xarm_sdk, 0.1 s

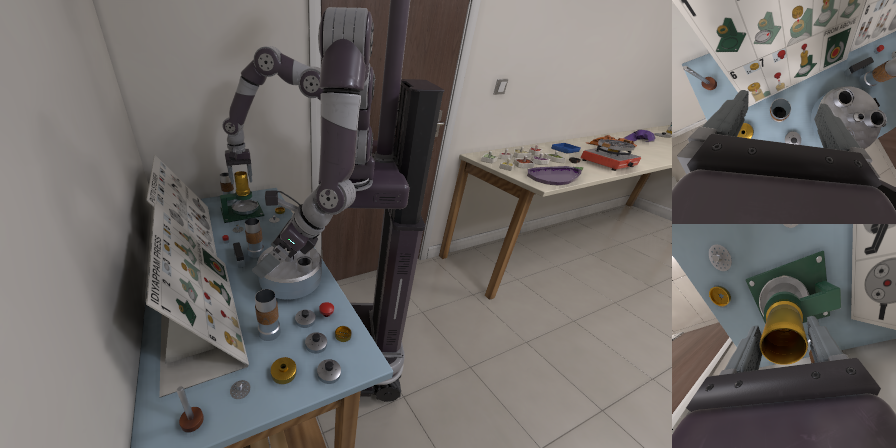R 492 -213 153, -1 0 -100, 96 29 -1, 63. L 245 446 253, 65 -10 -76, -20 -98 -4, 94. Base. Camera 104 1021 690, -1 -86 -52, -100 0 2
right.set_servo_cartesian([491.9, -212.9, 153.0, -179.4, -0.1, 106.8])
right.set_gripper_position(569)
left.set_servo_cartesian([244.6, 445.9, 253.0, -177.2, -40.7, -13.3])
left.set_gripper_position(850)
base.move(0.0, 0.0, 0.0)

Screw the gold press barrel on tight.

right.set_servo_cartesian([491.9, -213.0, 153.2, -179.5, -0.2, 134.5])
left.set_servo_cartesian([244.6, 446.0, 253.0, -177.2, -40.8, -13.4])
base.move(0.2, 0.1, 0.0)
